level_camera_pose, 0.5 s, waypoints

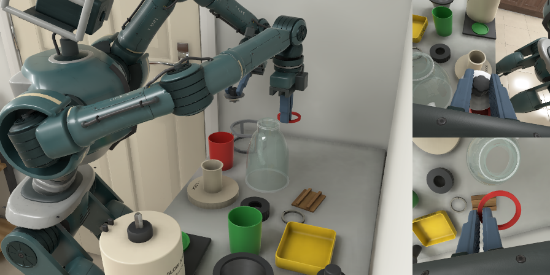R 173 474 1005, 0 100 0, 47 0 88, 6. L 56 456 1152, -37 55 -75, -90 -1 44, 22. Base. Camera 697, -2 46 89, 100 4 0
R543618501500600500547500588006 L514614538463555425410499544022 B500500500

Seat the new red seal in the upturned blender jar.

R534618511500600500516500599000 L514614538463555425410499544000
